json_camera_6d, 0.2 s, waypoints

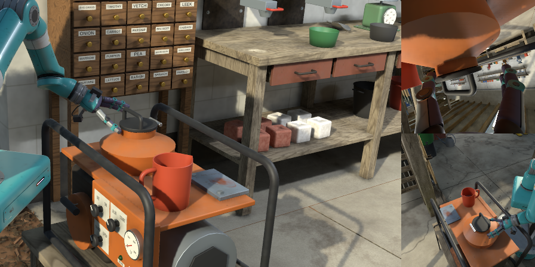R -231 -44 1753, 82 49 28, 4 -55 84, 106, tips 0 -63 122, 10 62 123, -10 62 123. Camera 700, 7 -94 -34
{"arm": {"position": [-0.231, -0.044, 1.753], "rotation": [-0.564, 0.679, 0.471, 0.043, -0.545, 0.837], "gripper": 0.106, "thumb": [0.000, -0.063, 0.122], "index": [0.010, 0.062, 0.123], "middle": [-0.010, 0.062, 0.123]}}

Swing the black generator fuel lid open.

{"arm": {"position": [-0.225, -0.048, 1.756], "rotation": [-0.564, 0.679, 0.470, 0.040, -0.546, 0.837], "gripper": 0.106, "thumb": [0.000, -0.063, 0.122], "index": [0.010, 0.062, 0.123], "middle": [-0.010, 0.062, 0.123]}}
